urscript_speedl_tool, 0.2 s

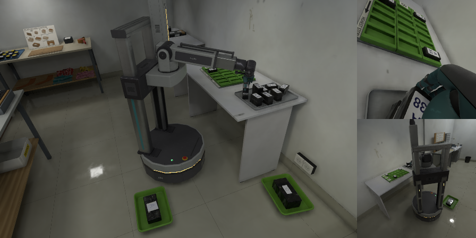R 452 774 1500, -1 100 0, 28 0 96, 87, tips 15 -4 122, 21 99 121, 4 98 123, -12 98 119, -28 93 103. Base. Camera 1587, -4 57 82, 100 8 0

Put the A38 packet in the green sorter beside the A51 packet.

speedl(in_tool([0.017, 0.198, -0.012, 0.00, 0.00, 0.47]), a=5)
rq_move(58)
set_thumb([0.000, 0.000, 0.000])
set_index([0.000, 0.000, 0.000])
set_middle([0.000, 0.000, 0.000])
set_ring([0.000, 0.000, 0.000])
set_little([0.000, 0.000, 0.000])
set_base([0.000, 0.000, 0.00])
